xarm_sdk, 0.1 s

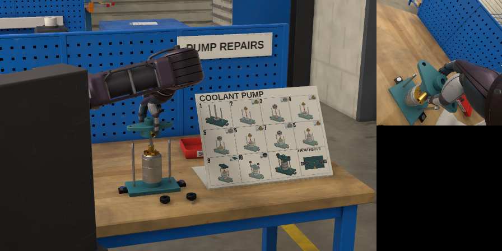R 222 -596 201, 1 0 -100, 98 -19 1, 52, tips 13 7 105, 21 72 105, 5 71 105, -8 35 47, -18 34 43. Base. Camera -1015 493 712, 67 -68 -30, -71 -70 0
arm.set_servo_cartesian([222.0, -595.5, 201.3, 179.6, -0.1, 79.1])
arm.set_gripper_position(546)
arm.move_thumb(12.6, 7.4, 104.7)
arm.move_index(20.6, 72.2, 105.4)
arm.move_middle(5.3, 71.4, 105.4)
arm.move_ring(-8.3, 34.7, 47.4)
arm.move_little(-18.2, 34.0, 43.4)
base.move(0.0, 0.0, 0.0)

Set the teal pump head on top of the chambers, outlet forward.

arm.set_servo_cartesian([219.7, -597.4, 180.7, 179.9, 0.1, 79.1])
arm.set_gripper_position(391)
arm.move_thumb(15.7, 46.0, 94.4)
arm.move_index(18.2, 51.7, 102.4)
arm.move_middle(4.9, 51.8, 100.4)
arm.move_ring(-8.2, 34.4, 47.6)
arm.move_little(-17.7, 33.5, 43.8)
base.move(0.1, 0.1, 0.0)
